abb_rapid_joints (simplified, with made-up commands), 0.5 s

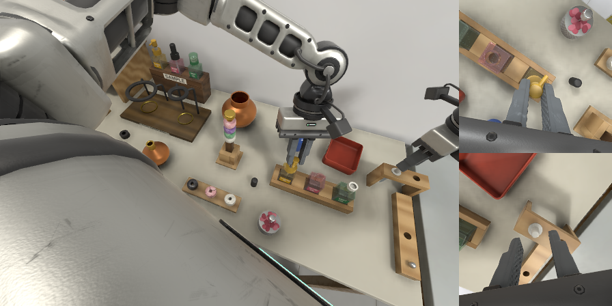R joints 74 30 -77 77 -105 92 -14, 524 -164 122, 0 0 -100, 86 -51 0, 34. L joints 97 28 -113 101 -69 65 -80, 375 56 119, -25 -19 -95, -59 81 0, 16. Torso joints 391. Base. Head 37 57. Camera 95 42 501, 43 33 -84, 60 -80 0
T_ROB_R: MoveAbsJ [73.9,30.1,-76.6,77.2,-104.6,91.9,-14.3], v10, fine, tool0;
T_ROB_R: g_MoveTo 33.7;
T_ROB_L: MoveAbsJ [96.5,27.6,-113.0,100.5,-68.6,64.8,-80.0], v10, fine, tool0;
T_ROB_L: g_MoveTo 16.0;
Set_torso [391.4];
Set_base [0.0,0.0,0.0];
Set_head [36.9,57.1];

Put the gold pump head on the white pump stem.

T_ROB_R: MoveAbsJ [74.0,29.8,-76.6,76.7,-104.6,91.9,-14.6], v10, fine, tool0;
T_ROB_L: MoveAbsJ [95.2,27.6,-114.0,100.2,-70.1,63.1,-78.3], v20, fine, tool0;
T_ROB_L: g_MoveTo 8.4;
Set_base [0.1,0.1,0.0];
